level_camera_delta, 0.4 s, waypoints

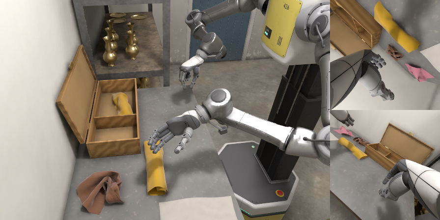R 109 610 975, -6 98 -20, -93 -13 -33, 8, tips 16 33 134, 16 68 136, 7 47 80, -11 43 71. L 2 548 505, -52 16 -84, 72 -46 -53, 87, tips 10 0 134, 25 -103 135, 6 -103 135, -11 -104 132. Base. Camera 742, 0 61 79, 100 0 0

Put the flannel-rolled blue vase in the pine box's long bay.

R500500500500500500499t500500500i500500500m500500500r500500500 L502517502538480502501t500500500i500500500m500500500r500500500 B500500500
